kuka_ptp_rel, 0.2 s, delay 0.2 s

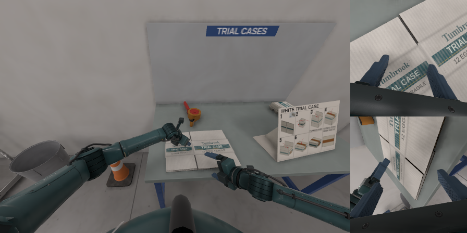R joints 25 63 -67 124 6 -31 -39, 413 -153 90, 65 48 -59, -47 -36 -81, 101. L joints 54 13 -73 72 -138 53 21, 579 -29 61, 45 -35 -82, -62 -79 -1, 70. Torso joints 446. Base. Camera 115 3 607, 79 3 -62, 4 -100 0

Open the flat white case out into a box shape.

R: PTP_REL {A1 2.60, A2 -3.33, A3 -2.05, A4 -4.08, A5 4.12, A6 -2.04, A7 -3.03}
R: GRIP(70.0)
L: PTP_REL {A1 -0.58, A2 -0.57, A3 -0.23, A4 -1.94, A5 0.02, A6 -1.54, A7 -0.77}
